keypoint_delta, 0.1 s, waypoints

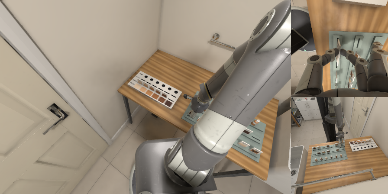R 325 787 398, 7 99 9, 56 -11 82, 0, tips 0 -13 175, 30 105 172, 0 10 177, -30 107 170. Base. Camera 894, 0 84 55, 100 0 0

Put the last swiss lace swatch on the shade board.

R497473503500500503500499503t500512495i500504497m500479490r500492504 B500500499
